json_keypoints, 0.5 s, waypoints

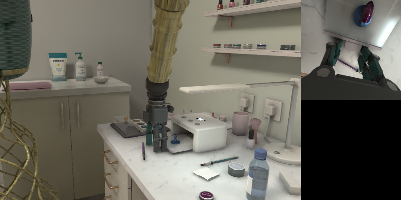R 577 -321 22, 0 -1 -100, -6 -100 1, 56. Camera 126 -1118 394, 46 86 -22, 88 -47 1
{"arm": {"points": [577.1, -320.8, 142.0, 579.5, -283.4, 21.8, 574.6, -359.4, 22.2]}}

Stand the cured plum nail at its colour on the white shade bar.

{"arm": {"points": [581.2, -321.7, 193.6, 583.5, -287.6, 73.5, 579.2, -356.7, 73.7]}}
